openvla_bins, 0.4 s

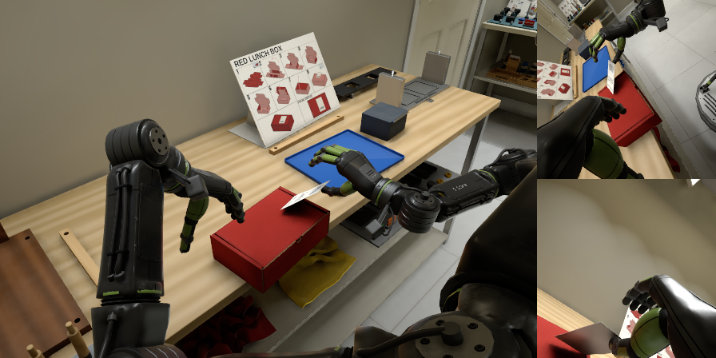R 116 -7 880, -60 10 79, -39 -90 -19, 50, tips 15 15 125, 21 80 125, 4 79 125, -12 80 121, -27 82 109. L -96 89 691, -3 84 54, -70 37 -61, 96, tips 15 13 123, 21 -105 124, 3 -106 126, -12 -107 122, -28 -104 103. Base. Camera 1482, -3 -81 -58

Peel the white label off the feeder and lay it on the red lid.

128 128 128 128 128 128 131 127 128 127 128 128 128 128 128 128 128 128 128 128 128 128 128 128 128 128 128 128 255 128 128 128 128 128 128 128 128 128 128 128 128 128 128 128 128 128 128
